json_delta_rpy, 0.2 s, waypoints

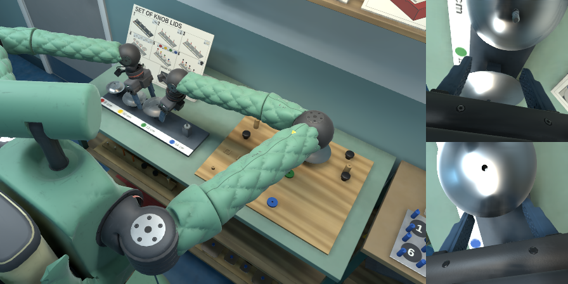R 598 151 81, 0 29 -96, 100 -1 0, 70. L 599 267 81, 0 -29 -96, 100 0 0, 71. Base. Camera -149 -532 1124, 54 34 -77, 57 -82 4

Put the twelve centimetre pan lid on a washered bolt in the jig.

{"right": {"position": {"x": 0.2, "y": 1.3, "z": -1.3}, "rotation": {"roll": 0.1, "pitch": -0.1, "yaw": 0.0}, "grip": 0.63}, "left": {"position": {"x": 0.1, "y": -1.1, "z": -2.1}, "rotation": {"roll": -0.2, "pitch": 0.0, "yaw": -0.1}}, "base": {"forward": 0.0, "left": -0.1, "turn_left": 0.0}}
